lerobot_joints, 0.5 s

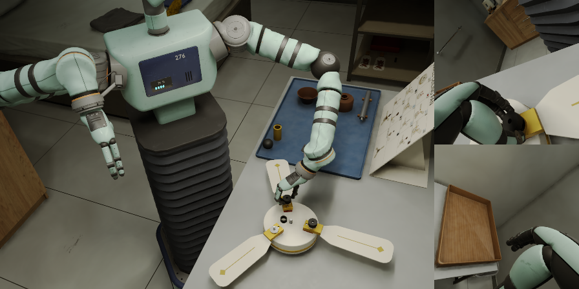R joints 99 79 -64 109 118 -101 85, 470 -239 1337, 0 0 -100, 100 0 0, 81, tips 13 -10 103, 18 89 104, 3 90 105. L joints 52 60 -76 88 130 -55 -61, 420 222 902, -1 1 -100, 3 100 1, 26, tips 13 -20 105, 18 -58 106, 3 -58 105. Torso joints 371. Base. Camera 1167 -215 1938, -71 21 -67, 37 92 -10
{"right_j1.pos": 99.5, "right_j2.pos": 79.3, "right_j3.pos": -63.9, "right_j4.pos": 108.7, "right_j5.pos": 117.9, "right_j6.pos": -101.4, "right_j7.pos": 85.2, "right_grip.pos": 100, "right_thumb_x.pos": 12.6, "right_thumb_y.pos": -10.3, "right_thumb_z.pos": 103.3, "right_index_x.pos": 17.8, "right_index_y.pos": 89.0, "right_index_z.pos": 104.3, "right_middle_x.pos": 3.4, "right_middle_y.pos": 89.6, "right_middle_z.pos": 105.3, "left_j1.pos": 52.2, "left_j2.pos": 60.4, "left_j3.pos": -76.4, "left_j4.pos": 87.6, "left_j5.pos": 130.0, "left_j6.pos": -54.5, "left_j7.pos": -60.6, "left_grip.pos": 32, "left_thumb_x.pos": 12.9, "left_thumb_y.pos": -19.5, "left_thumb_z.pos": 104.7, "left_index_x.pos": 18.0, "left_index_y.pos": -58.0, "left_index_z.pos": 105.7, "left_middle_x.pos": 3.4, "left_middle_y.pos": -58.1, "left_middle_z.pos": 105.5, "t1.pos": 371.1, "forward.pos": 0.0, "left.pos": 0.0, "turn_left.pos": 0.0}

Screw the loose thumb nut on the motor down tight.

{"right_j1.pos": 99.4, "right_j2.pos": 79.1, "right_j3.pos": -63.9, "right_j4.pos": 108.5, "right_j5.pos": 117.7, "right_j6.pos": -101.3, "right_j7.pos": 85.0, "right_grip.pos": 100, "right_thumb_x.pos": 12.6, "right_thumb_y.pos": -10.3, "right_thumb_z.pos": 103.3, "right_index_x.pos": 17.8, "right_index_y.pos": 89.0, "right_index_z.pos": 104.3, "right_middle_x.pos": 3.4, "right_middle_y.pos": 89.6, "right_middle_z.pos": 105.3, "left_j1.pos": 51.0, "left_j2.pos": 61.1, "left_j3.pos": -75.5, "left_j4.pos": 89.0, "left_j5.pos": 127.9, "left_j6.pos": -51.9, "left_j7.pos": -58.6, "left_grip.pos": 6, "left_thumb_x.pos": 14.4, "left_thumb_y.pos": -37.9, "left_thumb_z.pos": 99.7, "left_index_x.pos": 17.2, "left_index_y.pos": -45.3, "left_index_z.pos": 102.3, "left_middle_x.pos": 3.3, "left_middle_y.pos": -51.9, "left_middle_z.pos": 103.6, "t1.pos": 371.1, "forward.pos": 0.0, "left.pos": 0.0, "turn_left.pos": 0.0}
